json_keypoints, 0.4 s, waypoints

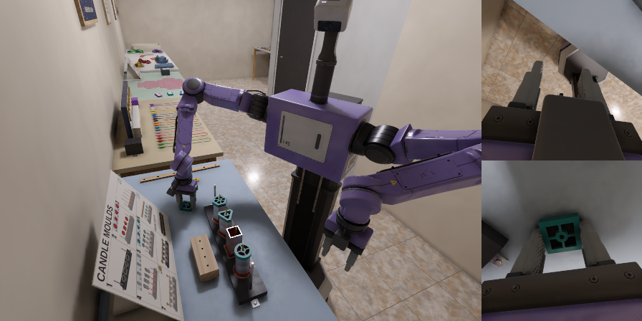R 432 -330 16, 0 0 -100, 51 -86 0, 48. L 399 280 187, 0 0 -100, -3 -100 0, 51. Base. Camera 872 341 718, -65 -55 -52, -66 75 3
{"right": {"points": [431.6, -329.8, 135.5, 414.1, -300.1, 15.6, 449.4, -358.9, 15.5]}, "left": {"points": [399.2, 279.9, 307.3, 397.7, 243.9, 187.4, 400.2, 315.3, 187.2]}, "base": [0.0, 0.0, 0.000]}

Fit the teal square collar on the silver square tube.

{"right": {"points": [431.3, -329.4, 145.4, 415.6, -302.8, 25.3, 448.0, -356.2, 25.5]}, "left": {"points": [399.1, 280.1, 307.2, 397.2, 244.1, 187.3, 400.6, 315.5, 187.2]}, "base": [-0.1, 0.0, 0.000]}
